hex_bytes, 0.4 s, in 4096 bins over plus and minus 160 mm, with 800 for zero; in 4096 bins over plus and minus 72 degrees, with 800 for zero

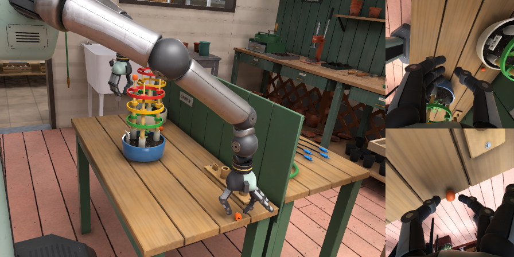R 203 608 844, 7 100 1, 99 -7 15, 35, tips 0 -28 145, 23 102 129, 0 25 146, -23 101 131. L -296 439 1460, -3 100 -1, 73 3 68, 17, tips 0 18 145, 23 -17 146, 0 -17 147, -23 -17 146. Base. Camera 1363, 4 38 93, 100 -10 0

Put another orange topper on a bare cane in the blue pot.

7F581C8B5817800801C0B80080D7FD800800800800813801800800800800800800800800800DB6800800800800800800800800800800800800800800800
